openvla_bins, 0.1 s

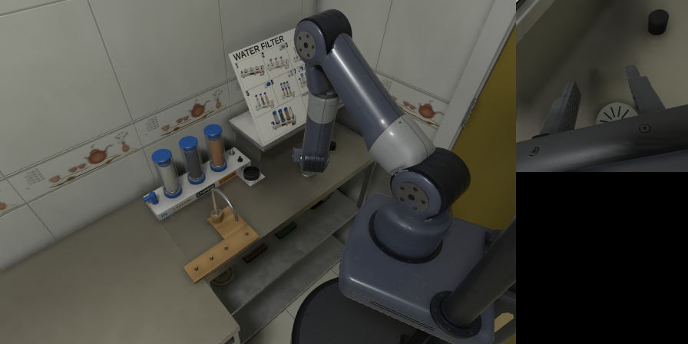R 176 -66 1144, 9 -14 99, 100 4 -8, 52. Base. Camera 1614, -3 -71 -71

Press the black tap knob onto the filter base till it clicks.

143 124 136 131 135 135 121 128 128 128
